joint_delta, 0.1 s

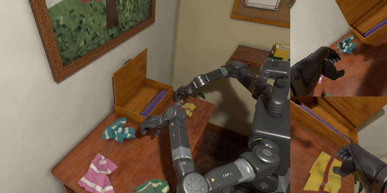R joints 99 51 -89 113 55 -78 73, 548 -213 57, 0 0 -100, 99 -15 0, 40, tips 15 20 124, 21 74 125, 4 74 125, -13 75 122, -28 76 109. L joints 99 53 -72 111 61 -83 56, 559 220 162, 9 0 -100, -100 0 -9, 37, tips 15 -21 124, 21 -73 125, 4 -73 125, -13 -73 122, -27 -75 109. Torso joints 182. Camera 237 894 982, 37 -69 -62, -88 -47 0

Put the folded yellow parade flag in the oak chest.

R498490502476517505483498t500503500i500498500m500497500r500497500l500497500 L500500500499500500500499t500500500i500500500m500500500r500500500l500500500
